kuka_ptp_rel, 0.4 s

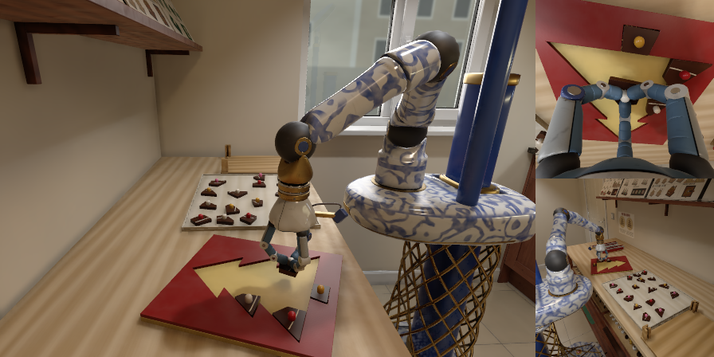R joints -73 52 -47 89 43 58 -34, 438 355 65, -1 0 -100, 67 74 -1, 9, tips 0 -12 132, 11 6 132, -11 7 132. Torso joints 581. Base. Camera 525 908 435, -6 -95 -32, -100 6 2

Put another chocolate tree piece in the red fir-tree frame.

PTP_REL {A1 -0.48, A2 3.18, A3 3.13, A4 -6.37, A5 -1.16, A6 0.77, A7 0.23}
GRIP(0.0)
